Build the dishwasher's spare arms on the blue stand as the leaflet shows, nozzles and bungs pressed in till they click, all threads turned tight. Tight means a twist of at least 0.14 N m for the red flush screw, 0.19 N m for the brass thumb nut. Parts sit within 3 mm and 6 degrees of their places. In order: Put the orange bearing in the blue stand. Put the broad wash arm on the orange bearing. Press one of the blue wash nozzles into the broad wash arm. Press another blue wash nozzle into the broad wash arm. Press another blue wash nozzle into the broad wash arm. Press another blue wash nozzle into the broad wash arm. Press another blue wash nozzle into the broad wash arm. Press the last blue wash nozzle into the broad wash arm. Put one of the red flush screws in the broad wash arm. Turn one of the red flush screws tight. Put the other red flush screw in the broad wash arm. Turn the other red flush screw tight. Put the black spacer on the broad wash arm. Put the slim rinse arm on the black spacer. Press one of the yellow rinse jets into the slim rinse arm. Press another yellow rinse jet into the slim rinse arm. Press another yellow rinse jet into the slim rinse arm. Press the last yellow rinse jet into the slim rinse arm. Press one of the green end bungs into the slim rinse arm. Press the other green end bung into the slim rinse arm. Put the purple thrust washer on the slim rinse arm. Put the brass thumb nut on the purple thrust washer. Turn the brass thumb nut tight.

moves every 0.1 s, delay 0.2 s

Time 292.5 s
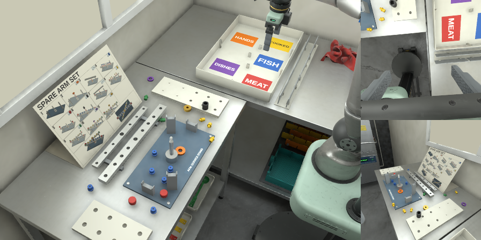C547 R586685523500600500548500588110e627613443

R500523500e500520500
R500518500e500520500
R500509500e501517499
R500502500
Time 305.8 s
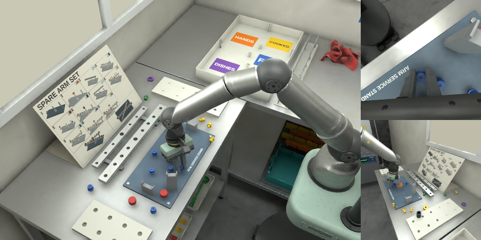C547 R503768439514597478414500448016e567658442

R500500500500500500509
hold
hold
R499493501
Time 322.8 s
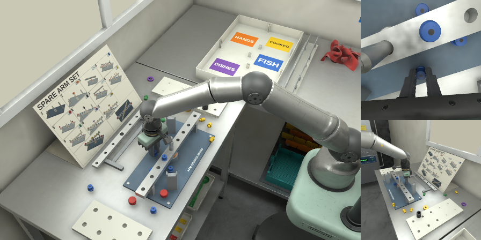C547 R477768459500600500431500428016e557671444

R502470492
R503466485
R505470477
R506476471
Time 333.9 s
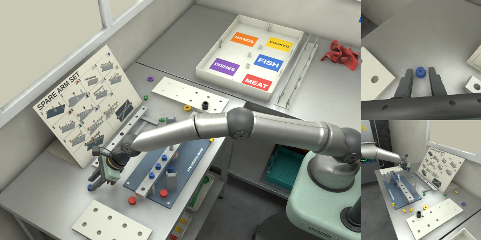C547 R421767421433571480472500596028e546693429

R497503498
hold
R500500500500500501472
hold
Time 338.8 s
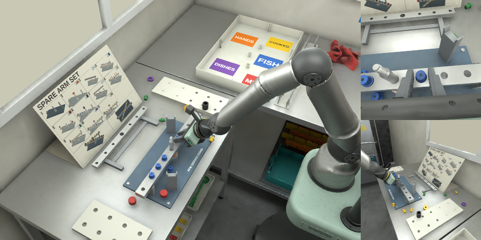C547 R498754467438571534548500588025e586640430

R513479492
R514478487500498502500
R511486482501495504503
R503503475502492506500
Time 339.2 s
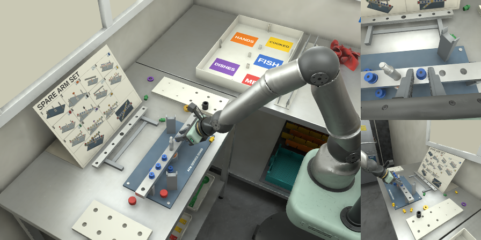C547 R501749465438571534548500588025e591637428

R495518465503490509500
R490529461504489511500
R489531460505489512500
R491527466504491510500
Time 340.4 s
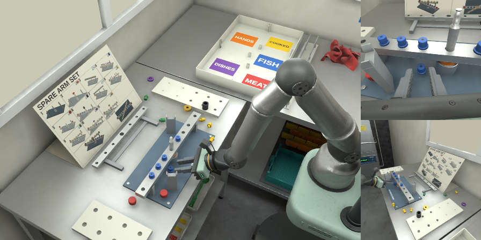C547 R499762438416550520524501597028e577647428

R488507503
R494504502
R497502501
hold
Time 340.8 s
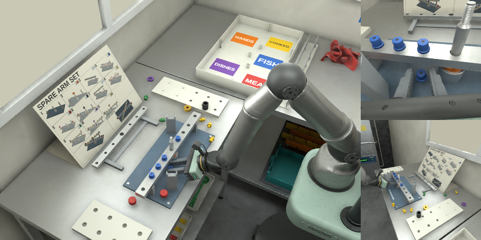C547 R492766440416550520524500597028e572651429

hold
R500500500500500500472
hold
hold
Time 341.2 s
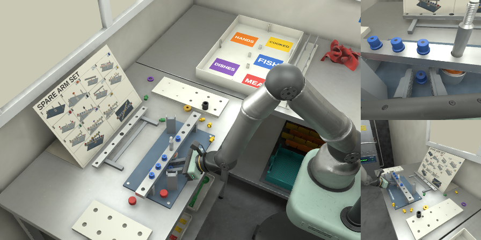C547 R491766440416550520524501597028e571652429

hold
R502499500
R510493498
R519486498
R520476502
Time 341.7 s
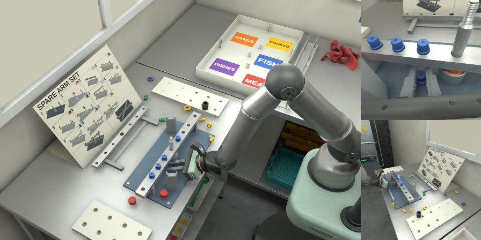C547 R491766440416550520524501597016e572652429

R515470508
R506468514
R498470519
R498468525
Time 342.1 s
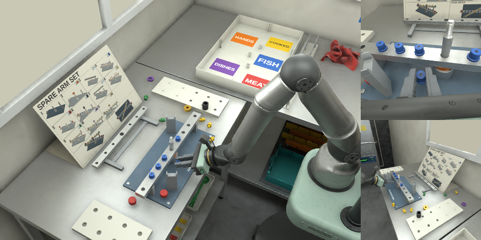C547 R499757441416550520524501597016e582643430

R503466532
R507472537
R508481541
R510493544
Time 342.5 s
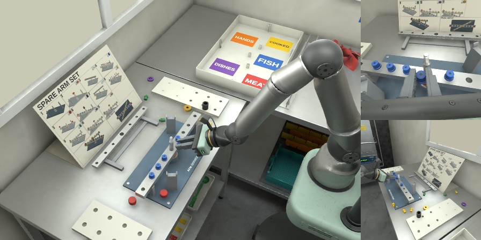C547 R499742452416550520524500597016e595635434

R512505545
R514515542
R514521537
R511521530
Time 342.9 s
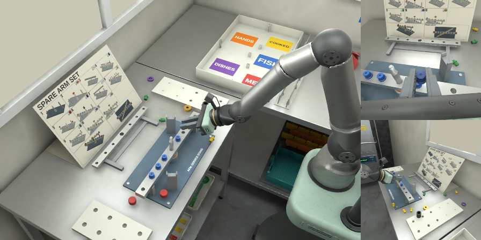C547 R504739471416550520524501597016e600634443

R506518523
R502511513
hold
hold
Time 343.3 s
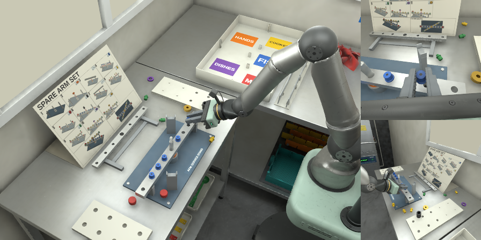C547 R509747485416550520524501597016e595638452

hold
R500504500
R500509500501500501500
R500510500
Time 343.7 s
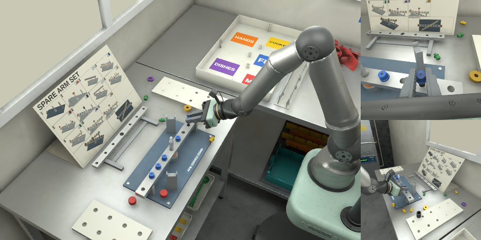C547 R509748486416550520524501597016e594638453

R500509499500500500500
R500509499
R501512500499500498500
R501515500499500496500
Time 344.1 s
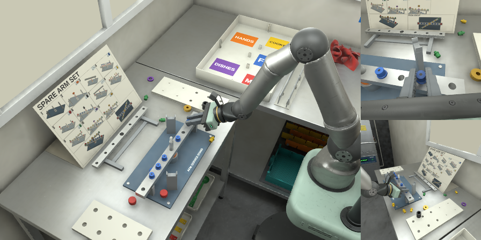C547 R509752486415549521524500597016e590641455

R501517499499500495500
R501516499499500495500
hold
hold
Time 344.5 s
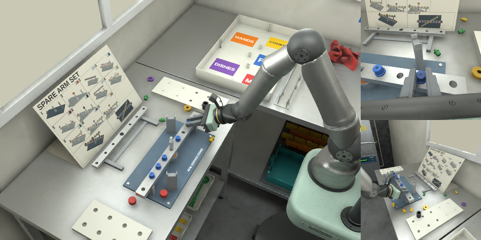C547 R509754486415549521524499597016e589642455

R501507499498500498500
R500501499499500500510
R500500499499500500509
hold
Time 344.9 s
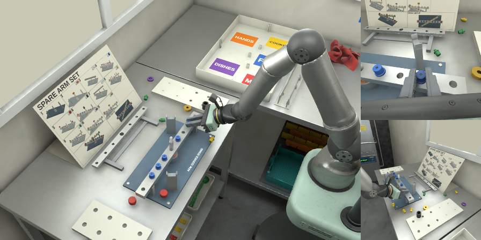C547 R509754486415549521524499597016e589642455

hold
R500497500
R500487500
R499477499499500498500
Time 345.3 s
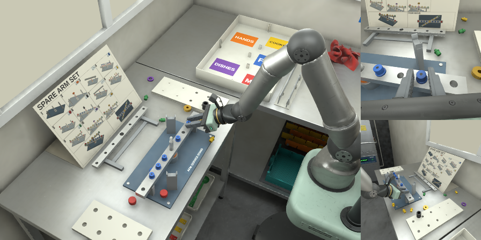C547 R509754485415549521524500597025e590642455

R495472493496501493500
R489472486494501488503
R483475478493501484500
R479480473492502481500
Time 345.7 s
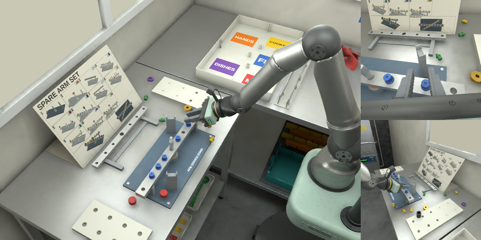C547 R507744483419556519525502597025e598636451

R476484470491503480500
R474487468491503479500
R472493466491503479500
R471499462491503478500
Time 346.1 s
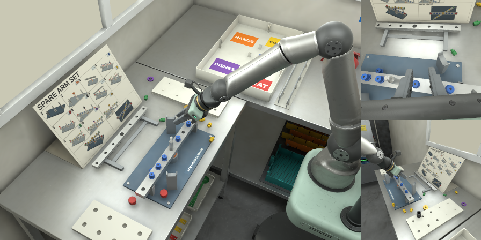C547 R497735471439578513529507595028e604633451

R473507462492503478500
R473513464492504478500
R473517465492504478500
R474520467493504478500
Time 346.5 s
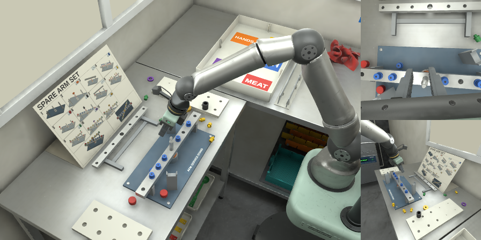C547 R485735455468595504536508593028e589642456

R478521472494503481500
R482522477494503483500
R491525486495503484500
R500530493496503485500
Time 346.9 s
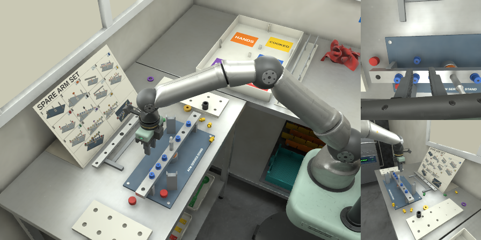C547 R474744441499600495544505590028e565663453

R505529497497502488500
R506526497498501491500
R504517498499501495500
hold
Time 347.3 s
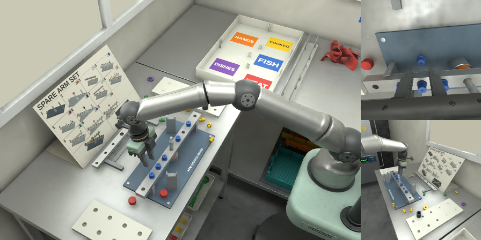C547 R474756438520597489548501588028e552683449

hold
hold
R502510499
R504520498
R505520498
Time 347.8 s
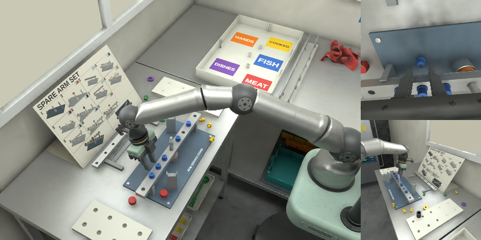C547 R475759438523597488548500588028e550687449

R504514498
R502507499
R500503500
hold
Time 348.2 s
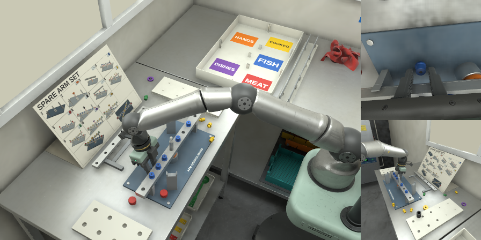C547 R477767437523597488548500588028e551687450

R500500500500500500472
hold
hold
hold
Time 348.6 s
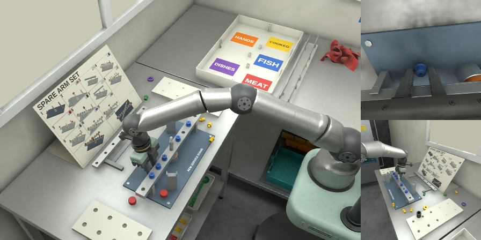C547 R477768437523597488548500588017e550687450

R500498500
R497488502
R495476503
R495464504
R497456505
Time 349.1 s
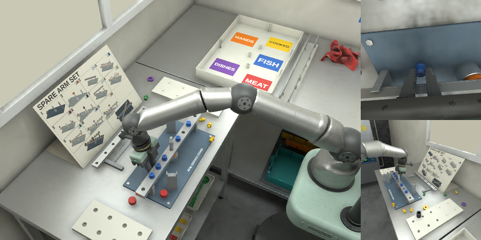C547 R476766437522597488548500588016e551687449

R503455509
R510458515e511480510
R519460525
R526462533
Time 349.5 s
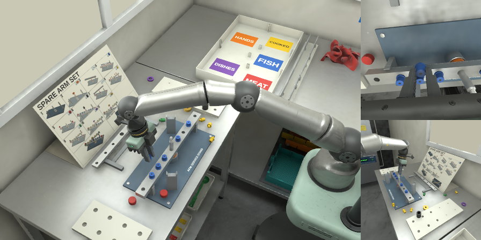C547 R475748440522597488548500588016e552682449

R532470535
R533484536
R532505535
R530522533
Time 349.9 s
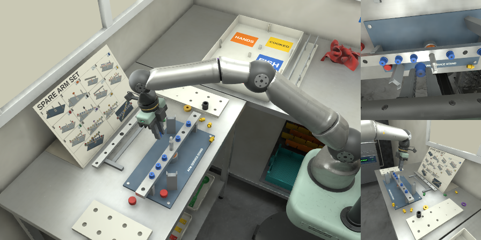C547 R486732453522597488548500588016e563667457

R528533531
R525536528
R520531523
R515522517
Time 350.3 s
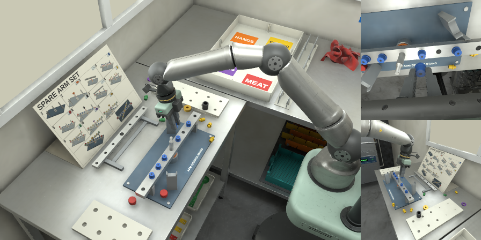C547 R500739467522597488548500588016e573660466

R508511509
R502503502
R500500499
hold
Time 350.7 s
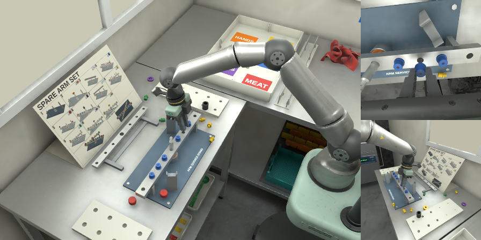C547 R506749475522597488548500588016e576659470

R500501500
R499505500
R499508500e498505505
R499509500
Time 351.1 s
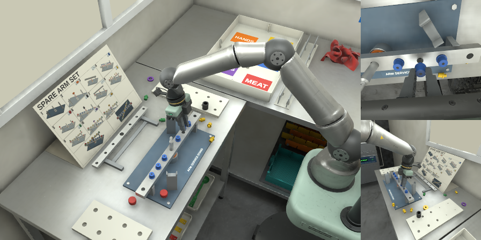C547 R506750475522597488548500588016e576659470

R500509500
R501510500
R501512500
R502516500
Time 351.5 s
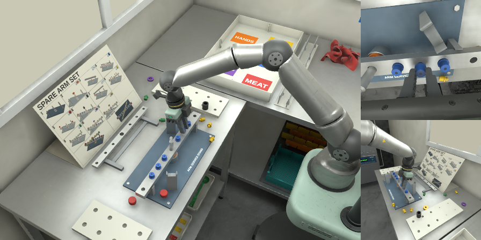C547 R506753475523597488548500588016e575661472

R502518500
R502518500
hold
hold
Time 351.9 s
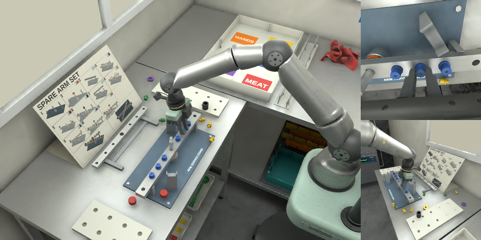C547 R506755475522597488548500588016e575662472

R501508500
R500501500499500499510
R500500500499500499509
hold
hold
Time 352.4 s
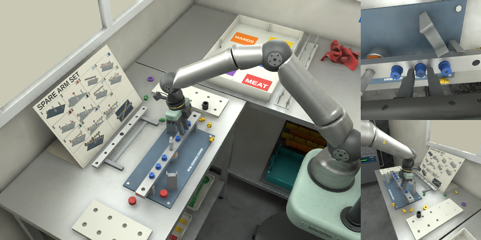C547 R506755475522597487548500588026e575662472

R500498500
R500488499
R499476497
R497466490500498501500
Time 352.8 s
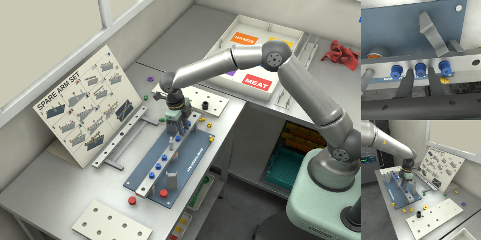C547 R506754475523597487548500588025e575662472

R494461480500494502512
R490462468499487504500
R487469459498480506500
R486477454499477507500
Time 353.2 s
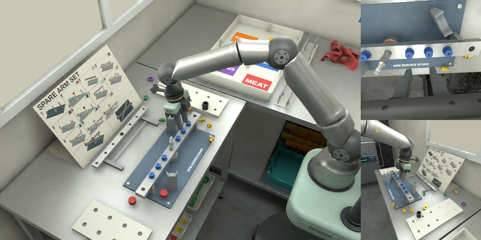C547 R504739468521597489542502591037e578656468

R485483450499476508500e499494485
R484493448499475507500
R484502449500475507500
R484512448500475507500
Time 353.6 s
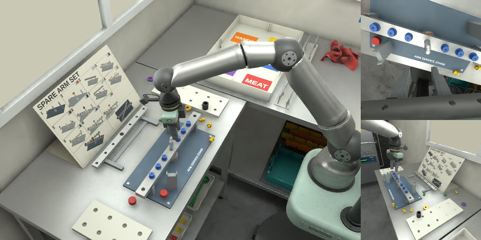C547 R498730447513599493507506600037e578652460

R485519451501476507500
R486528456501476506500
R487534460501477506500
R490540470501483504500
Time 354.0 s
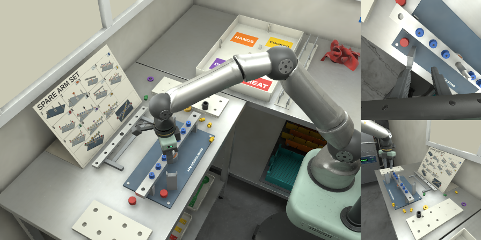C547 R491736425505600498469504595037e573654453

R494542479501490503500
R497537489501496502500e487516499
R499528496e491513502
R500516500e495506501
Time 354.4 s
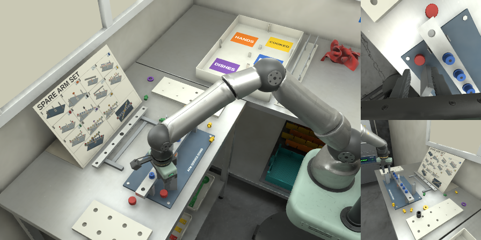C547 R487753413500600500448500586037e565661448

hold
hold
hold
R500510500
R500520500
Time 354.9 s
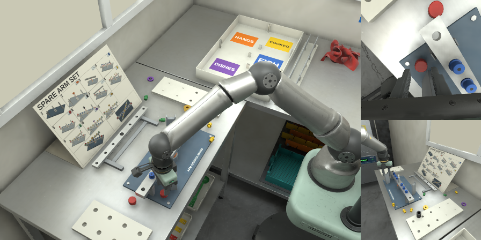C547 R487759413500600500449500586037e563664448

R500521500
R499514501
R500508501
R500504500500499500463
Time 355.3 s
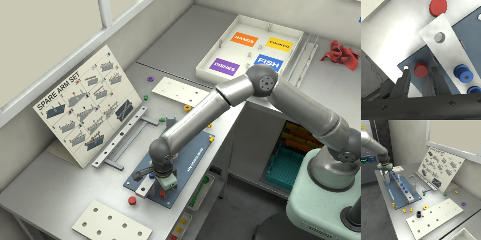C547 R487765413500600500449500586037e561667448

hold
hold
hold
R499499500
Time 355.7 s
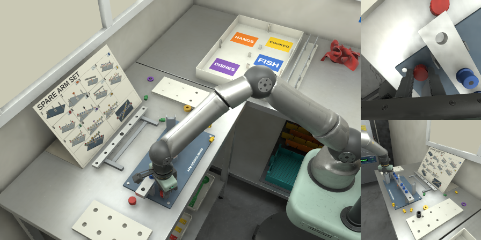C547 R487768413500600500448500585025e560668448

R499490500
R499478500500499500500
R496467500500491500500
R491463499500483500500
R485464498500480500500
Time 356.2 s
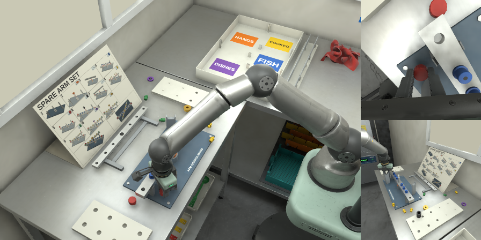C547 R487763413500600500447500585025e561666448

R481471497500481500500
R476485497500482500500
R474496497500484500500
R476506497500486500500
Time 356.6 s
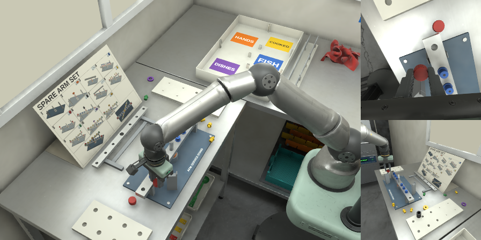C547 R479747412500600500424500565025e559668446

R481510498500489500500
R489508499500494500500
hold
hold
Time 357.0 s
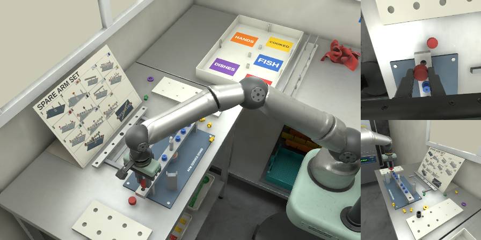C547 R471749411500600500413501550025e554676443

hold
R500504500
R500508500501500500500
R500509500
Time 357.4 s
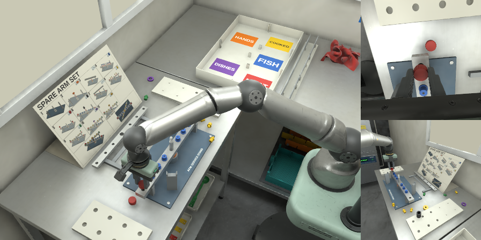C547 R470750411500600500413500548025e554677443

R500507499
R500505500
R500504500
hold
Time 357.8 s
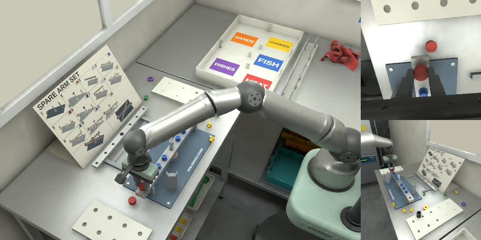C547 R470753411500600501413500548025e553678442

R500501500
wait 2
R500500500500500500510
R500500500500500500509
hold
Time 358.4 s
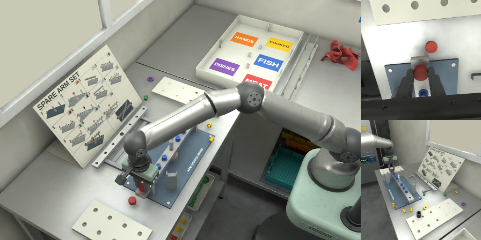C547 R470754411500600501413500549025e553679442

hold
R500500500499493500500
R500500500499481500500
R500500500500470500500e498506507
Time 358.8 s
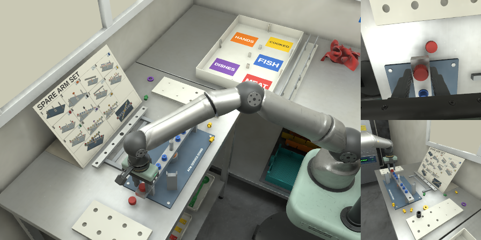C547 R470754411500600500411500545034e553679443

R500500500500461500500
R500501501500456500500
R500501500500453500500
R500503499500453500500
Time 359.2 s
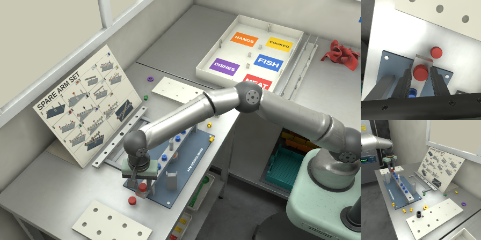C547 R470754411500600500400500499034e552681445

R500503500500453500500
R500502500500452500500
R500501500500452500500e498509507
R500501500500455500500
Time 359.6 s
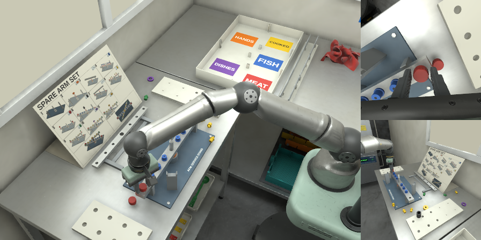C547 R470755411500600500426500433034e552683447

R500500500500459500500
R500500499500470500486
R500500500500486500500
R500500500
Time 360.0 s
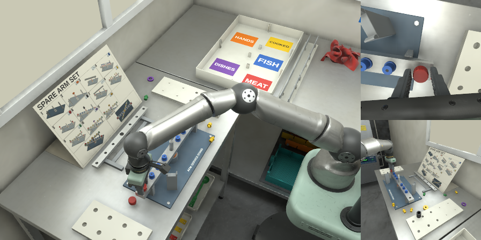C547 R470755411500600500481500402033e551686449

hold
R500500500500512500492
R500500500500534500500
R500500500500549500500e501495497
